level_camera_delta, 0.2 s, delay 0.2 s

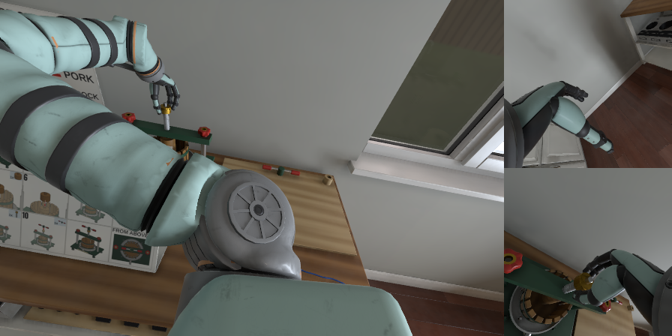R -203 290 589, 0 100 -1, 38 1 92, 33, tips 12 16 104, 18 62 106, 3 62 106. L -350 273 -453, 0 100 0, 100 0 -9, 81, tips 13 10 103, 18 -89 104, 3 -89 105. Base. Head -85 38. Camera 1345, 10 62 78, 99 -17 0

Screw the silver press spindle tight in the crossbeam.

R502500500501409500501t500500500i500501500m500500500 L500500500500500500500 B500500500 E500500
